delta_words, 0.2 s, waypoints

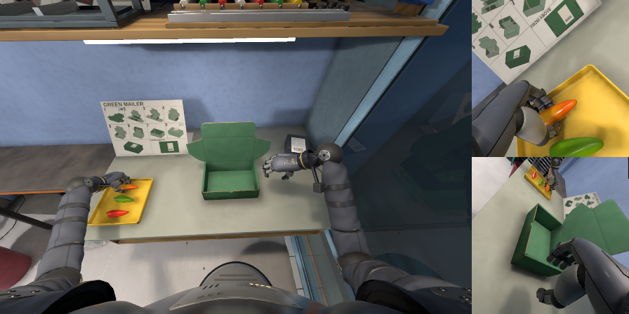R 162 539 351, -5 98 19, -97 -9 21, 50, tips 15 14 124, 21 79 125, 4 80 125, -13 80 122, -27 82 109. L -535 683 377, 0 100 0, 4 0 -100, 21, tips 15 -29 124, 21 -66 125, 4 -64 125, -13 -60 121, -27 -62 109. Base. Head 0 50. Camera 704, 0 77 64, 100 0 0

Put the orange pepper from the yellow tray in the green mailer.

R right 0 open 1t500500500i500500500m500500500r500500500l500499500 L right 4 up 31 near 4 tipaway 0 close 15t500492498i500504499m501505498r500501500l500501500 B500500500
